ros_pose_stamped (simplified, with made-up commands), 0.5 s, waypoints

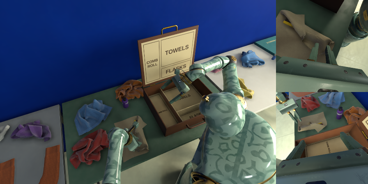R 464 -163 201, 50 58 -64, 76 -65 0, 110. L 489 131 73, -20 -45 -87, -91 41 -1, 23. Base. Camera 252 423 924, 39 -53 -75, -84 -55 -5
right_pose: {position: {x: 0.4643, y: -0.1627, z: 0.2015}, orientation: {x: -0.822, y: -0.382, z: -0.385, w: 0.177}}
right_gripper: {position: 0.1099}
left_pose: {position: {x: 0.4885, y: 0.1311, z: 0.0732}, orientation: {x: 0.524, y: -0.814, z: 0.139, w: 0.210}}
left_gripper: {position: 0.0226}
base: {forward: 0.0000, left: 0.0000, turn_left: 0.000}

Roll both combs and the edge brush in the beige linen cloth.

right_pose: {position: {x: 0.4644, y: -0.1633, z: 0.2011}, orientation: {x: -0.822, y: -0.382, z: -0.385, w: 0.178}}
left_pose: {position: {x: 0.5249, y: 0.0178, z: 0.0718}, orientation: {x: 0.458, y: -0.875, z: 0.075, w: 0.137}}
